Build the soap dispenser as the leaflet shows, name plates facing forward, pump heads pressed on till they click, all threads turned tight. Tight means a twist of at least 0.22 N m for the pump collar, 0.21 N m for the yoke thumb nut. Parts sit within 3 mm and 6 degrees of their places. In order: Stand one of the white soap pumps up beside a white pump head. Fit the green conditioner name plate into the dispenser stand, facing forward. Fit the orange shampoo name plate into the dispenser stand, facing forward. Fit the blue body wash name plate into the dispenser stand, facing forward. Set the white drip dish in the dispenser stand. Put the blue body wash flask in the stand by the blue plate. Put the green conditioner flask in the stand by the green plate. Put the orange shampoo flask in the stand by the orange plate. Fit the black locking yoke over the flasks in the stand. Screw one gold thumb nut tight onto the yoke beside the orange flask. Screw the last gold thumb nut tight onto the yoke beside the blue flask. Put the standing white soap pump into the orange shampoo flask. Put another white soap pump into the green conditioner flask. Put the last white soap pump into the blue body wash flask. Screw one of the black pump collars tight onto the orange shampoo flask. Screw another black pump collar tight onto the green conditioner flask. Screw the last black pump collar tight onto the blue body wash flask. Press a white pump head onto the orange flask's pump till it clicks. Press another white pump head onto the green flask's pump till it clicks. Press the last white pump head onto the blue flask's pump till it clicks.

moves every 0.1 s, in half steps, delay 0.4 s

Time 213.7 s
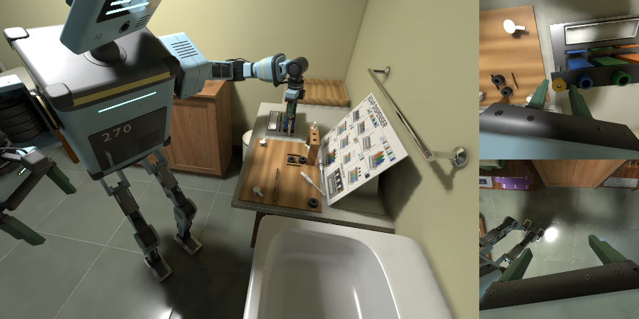C539 R408587321515599501505500400110e330557301 L565626491501600499548501588040e500587529

L499504499500396500500
L500502500499396499500
L500502500497394500500e497504500
L500502500497394500500e500492503
L500500500500396500500
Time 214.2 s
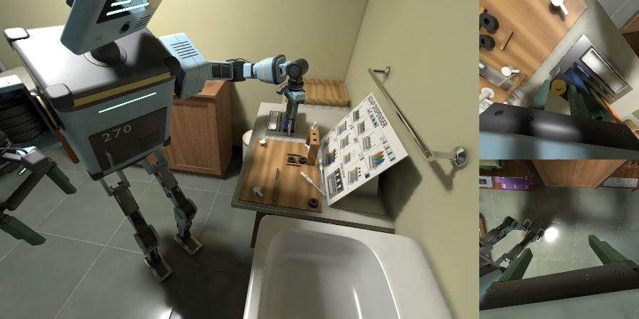C539 R408586321515599501505500400110e330557301 L565628491499600500455500589035e500587529

L500500500500394500500
L500500500499396499500
L500500500499396499500
L500498500500402500500e501508496
L500500500500440500500
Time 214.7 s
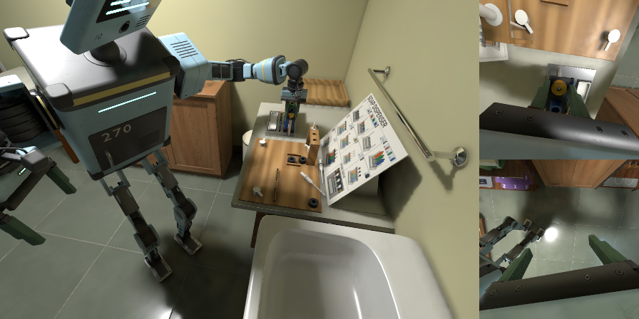C539 R408587321515599501505500400110e330557301 L565628491499600500401499510035e500588529

L499502501500478500500
hold
hold
L500500500500546500487
L500500500500592500500
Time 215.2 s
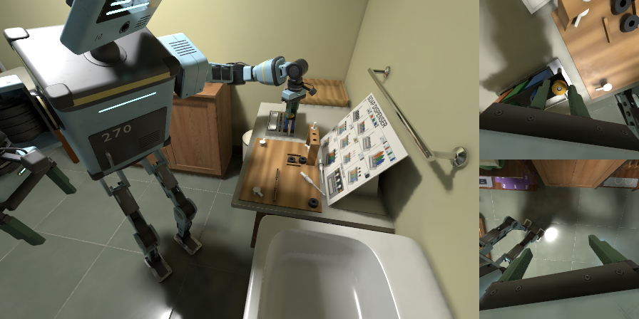C539 R408587321515599501505500400110e330557301 L565628491500600499421499439035e500591528

L501500499501606501500
L501500499501608501500
L500500500500608500500e499484507
L499500499500602500500
L499500499500578500500
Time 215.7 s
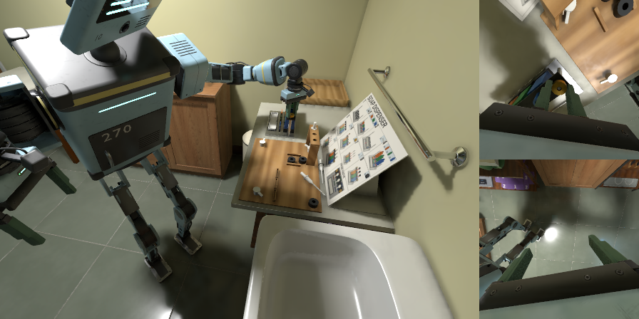C539 R408587321515599501505500400110e330557301 L565628491500600499403499477027e500589529

L499500499500552500500
L499500499500540500500
L499500499500536500500
L499500499500536500500
L499500499501540501500
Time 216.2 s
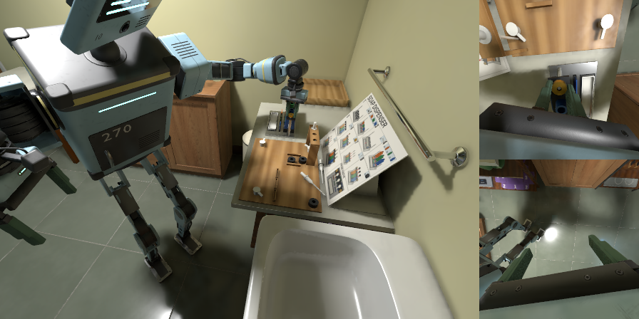C539 R408587321515599501505500400110e330557301 L565628491500600499419500559027e500586530

L499500499501566501500
L497500500500592500500e497490506
L497500500500604500500
L497500500501602501500
L497500500501578501500
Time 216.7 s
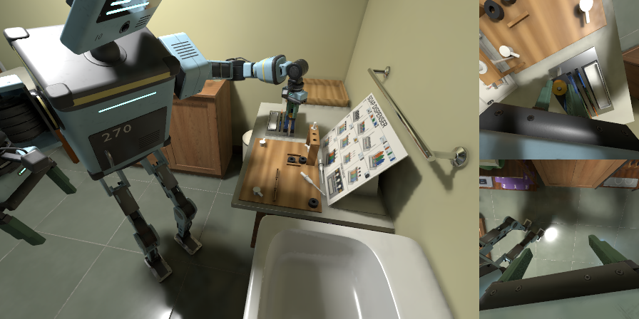C539 R408587321515599501505500400110e330557301 L565628491500600499448500585027e500585530

L497500500501552501500
L497500500501538501500
L497500500503534500500
L497500500503536500500
L497500500501540501500
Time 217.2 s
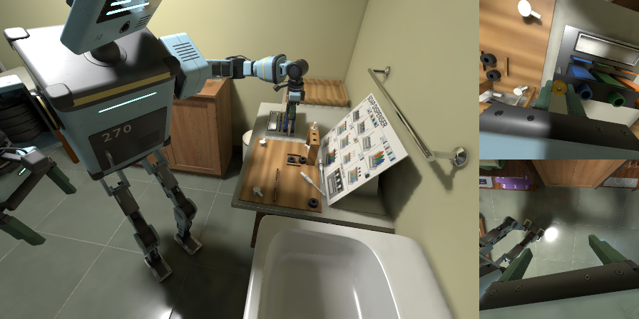C539 R408587321515599501505500400110e330557301 L565628491500600499528501596027e500583531

L497500500500566500500
L497500500501592501500e499488504
L497500500501604501500
L497500500501608501500
L499502501500608500500
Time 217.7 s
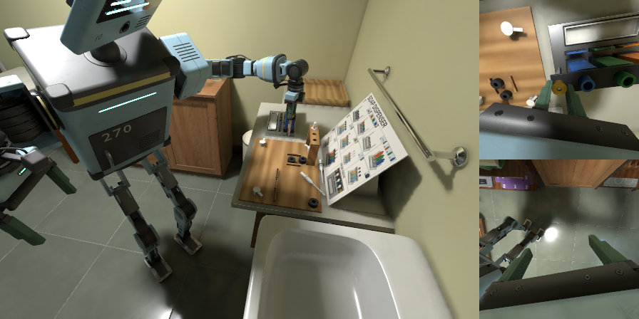C539 R408587321515599501505500400110e330557301 L565628491500600499562501578027e500583531

L499502501500608500500
L499502501501608499500
L499502501503608500500e500490503
L500502500503608500500
L500502500500608500500
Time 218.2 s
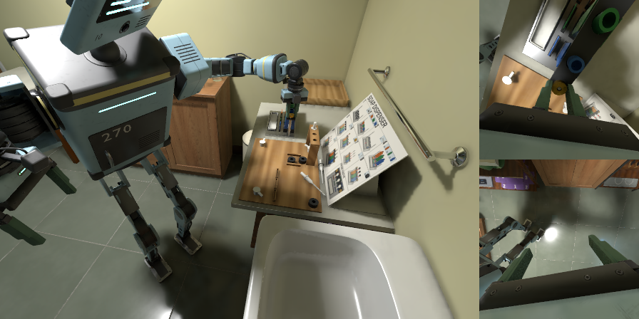C539 R408587321515599501505500400110e330557301 L565628491499600499600500491027e500581531

L500502500500606500500
L500502500500602500500
L501502499500580500500
L501502499500552500500
L501502499500538500500
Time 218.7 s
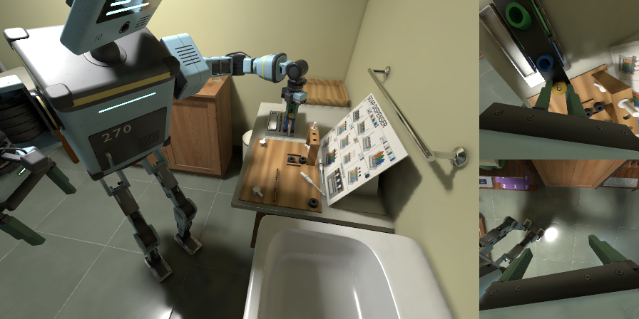C539 R408587321515599501505500400110e330557301 L565628491499600499545499411027e500579532

L501502499500536500500e503490500
L501502499500536500500
L501502499500532500500
L500502497500520500500
hold
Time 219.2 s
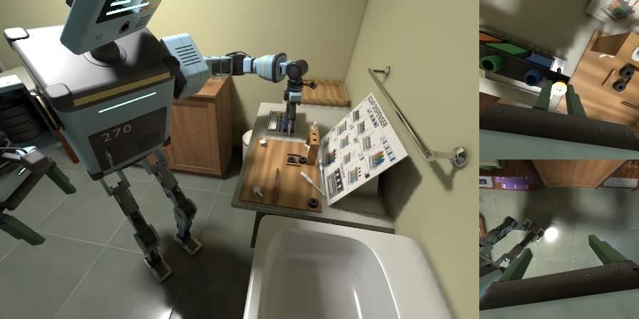C539 R408587321515599501505500400110e330557301 L565628491499600499487499401027e500579532

hold
L500500500
hold
hold
hold
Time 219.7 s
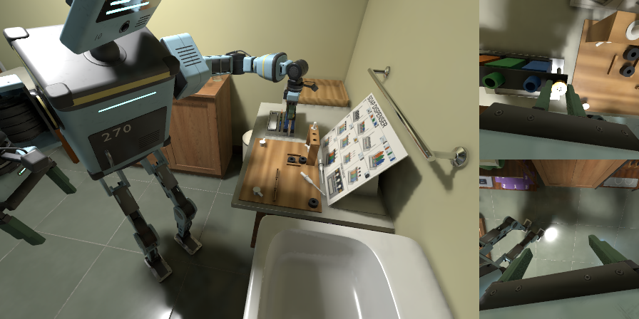C539 R408587321515599501505500400110e330557301 L565628491499600499468499405027e500578532

L500500497500456500510
L501502496500410500508
L501502496500394500500
L500500500500392500500
L501500501500392500500
L501498501500394500500e500500500
L500498500500392500500
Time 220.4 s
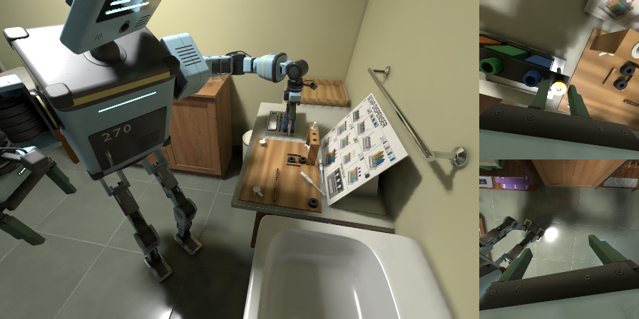C539 R408587321515599501505500400110e330557301 L565628491499600499510499401035e500579531

L500500500500392500500
L500500500500392500500
L500500500500392500500
L500500500499392499500e500500500
L500500500499394499500
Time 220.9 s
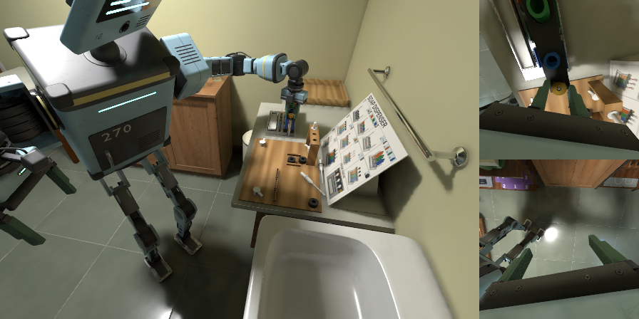C539 R408587321515599501505500400110e330557301 L565628491499600499590500456035e500580531

L499500501500394500500
L500500500499394501500
L500500500500392500500
L500500500500394500500
L500500500499392499500
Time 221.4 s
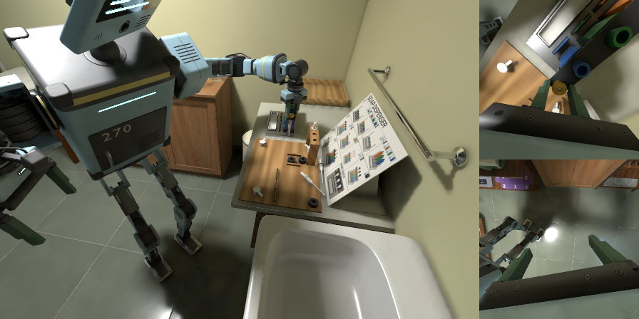C539 R408587321515599501505500400110e330557301 L565628491500600499585501553035e500582531

L501500501499392499500e499508499
L500500500499392501500
L500500500499394501500
L499500501500394500500
L500500500499392499500e499506499
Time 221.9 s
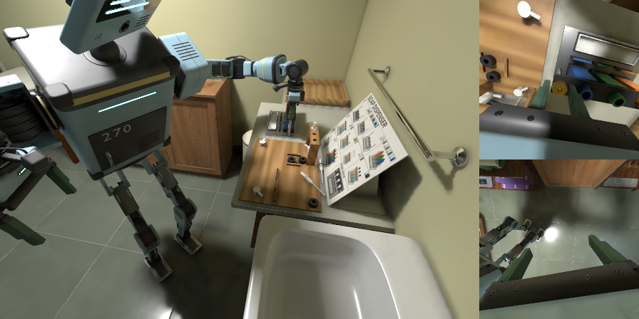C539 R408587321515599501505500400110e330557301 L565628491500600499499501600035e500584530

L500500500499394499500
L501500501500392500500
L501500501500392500500
L500500500499394499500
L500500500499394499500
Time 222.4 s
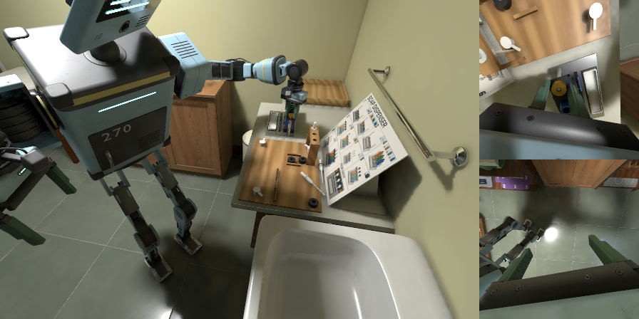C539 R408586321515599501505500400110e330557301 L565628491500600499415500552035e500587529

L500500500500408500488e500508497
L500500500500482500500
L500500500500564500500
L500500500500602500500
L500500500501602501500
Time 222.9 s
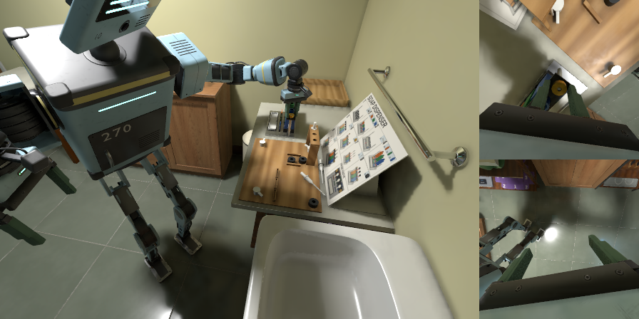C539 R408587321515599501505500400110e330557301 L565628491500600499410499457035e500590528

L500500500501578501500
L500500500500552500500
L500500500500538500500
L500500500500536500500e500492503
L500500500500536500500
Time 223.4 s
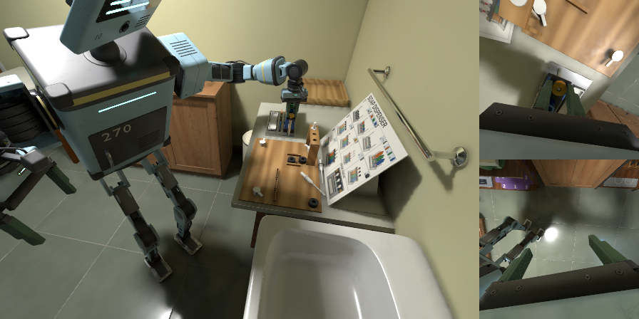C539 R408587321515599501505500400110e330557301 L565628491499600500401499516027e500588529

L500500500500540500500
L500500500500566500500
L500500500500594500500
L500500500501604501500
L499500499503602500500e502484504
